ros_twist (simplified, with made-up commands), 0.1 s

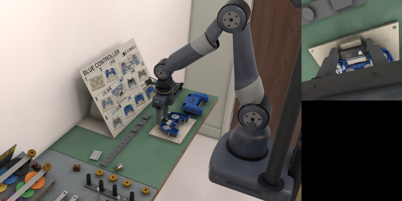R 419 28 36, -1 0 -100, -1 -100 0, 56. Base. Camera -60 1180 858, 36 -78 -51, -90 -44 4

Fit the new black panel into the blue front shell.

twist: {linear: {x: 0.037, y: 0.001, z: 0.003}, angular: {x: 0.00, y: 0.00, z: 0.00}}
gripper: {position: 0.056}
cmd_vel: {linear: {x: 0.000, y: 0.000}, angular: {z: 0.00}}
